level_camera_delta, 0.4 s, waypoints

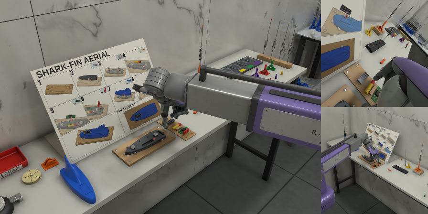R 41 579 817, -1 100 0, 55 1 84, 31, tips 15 13 122, 15 82 123, 7 37 86, -8 31 78, -18 32 70. Base. Camera 629, 0 54 84, 100 0 0

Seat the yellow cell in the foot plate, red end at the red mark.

R519513516500523499501t500500500i499500500m500500500r500500499l501501500 B500500500
